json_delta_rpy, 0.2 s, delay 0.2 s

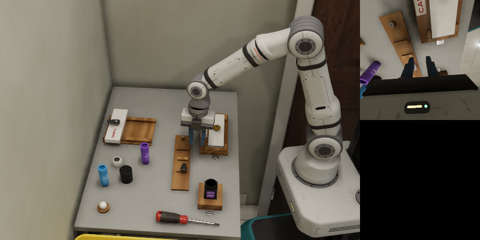R 470 -111 86, 4 15 -99, -94 33 1, 29. Camera 695 1016 1262, -11 -72 -68, -99 14 0

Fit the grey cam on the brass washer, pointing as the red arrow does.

{"arm": {"position": {"x": 18.0, "y": 19.8, "z": -15.5}, "rotation": {"roll": 2.1, "pitch": -0.6, "yaw": 2.4}}}
